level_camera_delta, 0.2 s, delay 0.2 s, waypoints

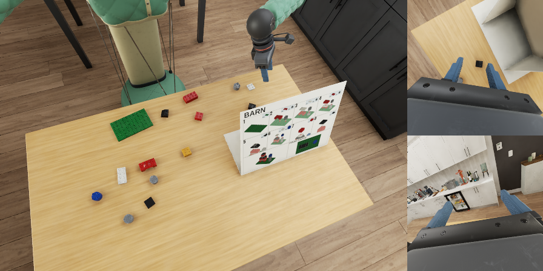R -385 179 215, 52 7 -85, -85 14 -51, 110. L 293 659 569, 40 90 -16, -36 -1 -93, 54. Camera 857, 6 91 40, 100 -6 0

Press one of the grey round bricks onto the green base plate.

R500501499 L450563540501464498500
